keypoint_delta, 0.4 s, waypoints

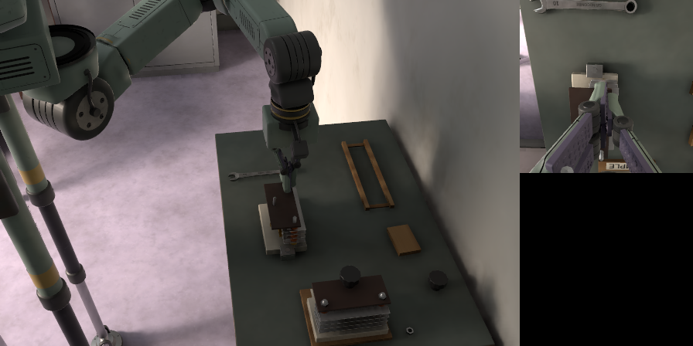R 45 660 687, 1 100 0, 99 -1 16, 0. Base. Camera 1528, -1 69 73, 100 1 0

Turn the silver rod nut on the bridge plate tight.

R499496499484501498515501503 B499500500
